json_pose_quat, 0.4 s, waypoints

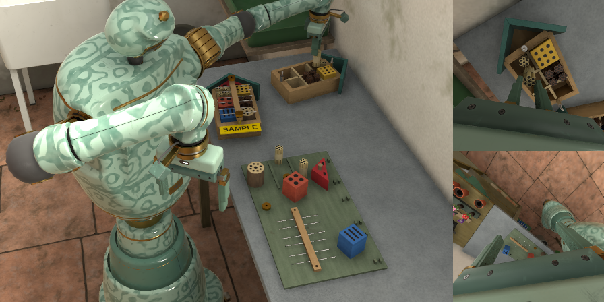R 440 -261 456, -1 0 -100, -96 -26 1, 110. L 153 780 129, 0 0 -100, 23 -97 0, 24. Base. Camera 953 -844 1262, -44 60 -67, 81 58 -2
{"right": {"position": [0.440, -0.261, 0.456], "rotation": [0.001, 0.795, -0.606, -0.003], "gripper": 0.110}, "left": {"position": [0.153, 0.780, 0.129], "rotation": [0.001, 0.993, 0.114, -0.001], "gripper": 0.024}, "base": [0.000, 0.000, 0.000]}

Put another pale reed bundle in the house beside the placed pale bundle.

{"left": {"position": [0.153, 0.780, 0.120], "gripper": 0.020}}
